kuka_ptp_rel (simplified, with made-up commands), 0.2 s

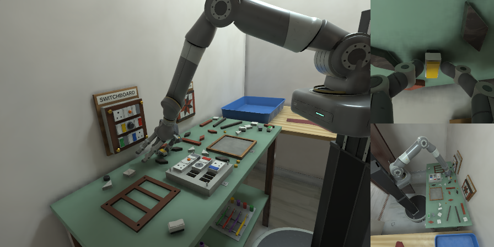R joints 11 59 -13 93 9 10 -68, 675 -272 850, 28 -25 -92, 77 63 7, 26, tips 0 -26 176, 30 125 157, 0 23 178, -30 124 157. Torso joints 870. Base. Camera 532 602 1291, 2 -94 -33, -100 0 -8

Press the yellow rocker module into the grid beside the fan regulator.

PTP_REL {A1 -0.04, A2 0.04, A3 0.00, A4 0.06, A5 0.04, A6 -0.12, A7 0.06}
GRIP(19.9)
SET_thumb({thumb_x 0.0, thumb_y -2.4, thumb_z 0.0})
SET_index({index_x 0.0, index_y 0.1, index_z 0.9})
SET_middle({middle_x 0.0, middle_y 2.0, middle_z 0.1})
SET_ring({ring_x 0.0, ring_y 0.7, ring_z 0.2})
